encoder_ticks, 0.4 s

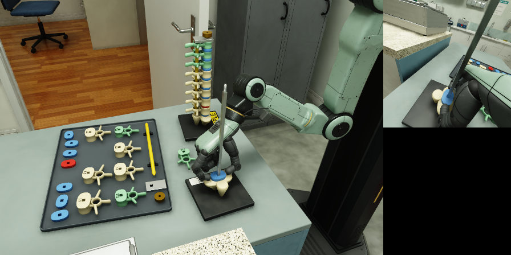R joints 5 -5 130 20 -88 6, 501 72 62, -1 34 -94, 100 3 0, 28, tips 22 24 129, 22 88 130, 8 54 78, -14 51 69. Torso joints 584. Base. Camera 766 610 686, -26 -75 -60, -95 32 0
2109,1987,3525,2278,1050,2113,28,22,24,129,22,88,130,8,54,78,-14,51,69,584,0,0,2048

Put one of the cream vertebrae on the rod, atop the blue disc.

2116,1992,3533,2281,1035,2113,30,21,22,129,21,89,130,8,53,86,-14,49,77,584,0,0,2048
